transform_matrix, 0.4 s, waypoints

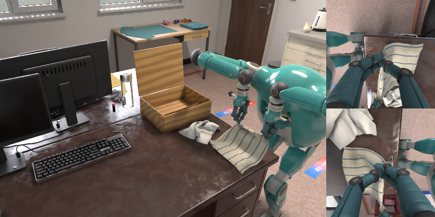R 345 -78 119, 0 0 -100, -100 -2 0, 0, tips 0 1 142, 12 -5 142, -12 2 145. L 341 98 122, 1 0 -100, 100 0 1, 0, tips 0 4 146, 12 -4 146, -12 -5 147. Base. Camera 1256 599 810, -48 -72 -51, -83 55 1
right matrix: 0.021 -1.000 -0.001 0.345 -1.000 -0.021 -0.002 -0.078 0.002 0.001 -1.000 0.119; gripper: 0.000; thumb: 0.000 0.001 0.142; index: 0.012 -0.005 0.142; middle: -0.012 0.002 0.145
left matrix: -0.001 1.000 0.005 0.341 1.000 0.001 -0.003 0.098 -0.003 0.005 -1.000 0.122; gripper: 0.000; thumb: 0.000 0.004 0.146; index: 0.012 -0.004 0.146; middle: -0.012 -0.005 0.147
base: 0.000 0.000 0.000

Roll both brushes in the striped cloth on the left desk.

right matrix: 0.022 -1.000 0.000 0.331 -1.000 -0.022 -0.006 -0.080 0.006 0.001 -1.000 0.079; thumb: 0.000 0.022 0.128; index: 0.012 -0.016 0.136; middle: -0.012 -0.018 0.134
left matrix: -0.001 1.000 0.007 0.327 1.000 0.001 -0.003 0.095 -0.003 0.007 -1.000 0.082; thumb: 0.000 -0.025 0.126; index: 0.012 0.018 0.134; middle: -0.012 0.018 0.133
base: 0.000 -0.001 0.000
